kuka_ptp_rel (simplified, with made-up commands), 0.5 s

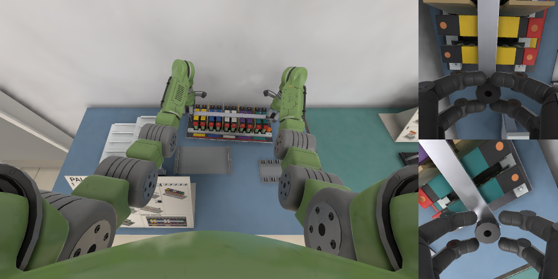R joints 14 33 17 46 139 119 159, 616 -331 101, -1 0 -100, 84 -55 -1, 23, tips 19 -19 131, 18 20 130, -18 20 130, -18 -19 131. L joints -10 41 7 50 139 119 145, 642 102 113, 0 0 -100, -100 6 0, 4, tips 18 10 130, 18 -10 131, -18 -10 130, -18 10 131. Torso joints 842. Base. Head 0 62. Camera 100 -1 819, 47 0 -88, 0 -100 0

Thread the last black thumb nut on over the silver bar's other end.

R: GRIP(22.6)
L: PTP_REL {A1 0.22, A2 0.85, A3 -1.49, A4 -1.21, A5 2.02, A6 -2.75, A7 1.35}
L: GRIP(0.0)
L: SET_thumb({thumb_x 0.2, thumb_y 0.9, thumb_z 0.4})
L: SET_middle({middle_x 0.0, middle_y 0.0, middle_z -0.1})
L: SET_ring({ring_x 0.0, ring_y 1.0, ring_z 0.6})
